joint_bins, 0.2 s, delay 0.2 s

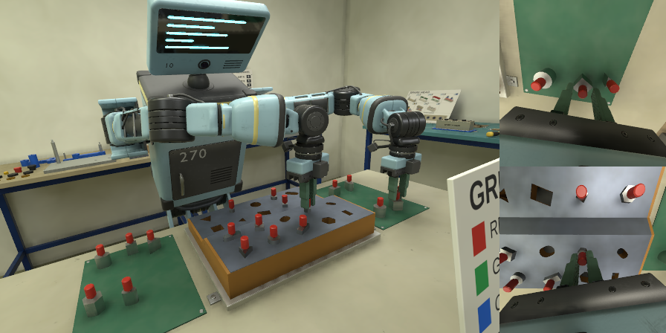R joints 122 -12 -98 63 -79 85 -119, 488 131 94, -1 -1 -100, -23 97 -1, 15. L joints 125 61 -110 86 -84 79 -159, 531 439 49, -1 0 -100, 4 100 0, 34. Torso joints 420. Base. Camera 945 -258 378, -85 43 -29, 47 88 -7

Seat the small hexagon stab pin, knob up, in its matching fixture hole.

129 128 128 128 128 128 128 26 128 128 128 128 128 128 128 79 128 128 128 128
